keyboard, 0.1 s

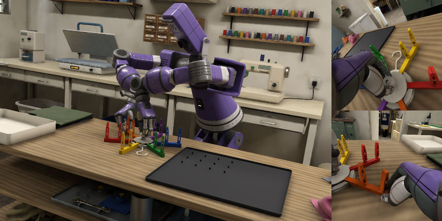R -145 473 1609, 25 89 -38, -84 0 -55, 2, tips 15 34 124, 16 58 125, 6 44 67, -10 36 61. L -58 438 1470, 0 100 0, -49 0 87, 20, tips 16 -29 124, 24 -64 125, 6 -65 125, -10 -41 63. Base. Camera 489, 2 22 98, 100 -9 0

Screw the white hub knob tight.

R> x2 L> f1 e7 x16 index 0 2 0 middle 0 1 1
